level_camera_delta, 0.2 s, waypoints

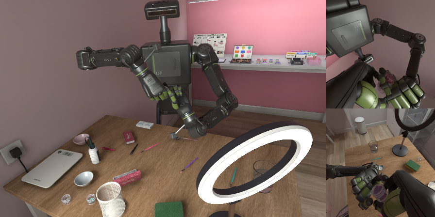R -19 326 765, 29 80 52, 43 37 -82, 2, tips 15 30 123, 17 49 123, 6 46 61, -10 43 55, -22 42 50. L -6 286 759, -42 -88 -21, 21 14 -97, 26, tips 15 -18 124, 15 -75 125, 6 -43 74, -10 -40 66, -21 -39 60. Base. Camera 621, -4 45 89, 100 8 0

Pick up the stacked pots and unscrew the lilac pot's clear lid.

R500500500500500500498t502531488i505476487m500499502r500500501l500500500 L496502500500500500501t500500500i500501500m500500501r500500500l500500500 B500500500
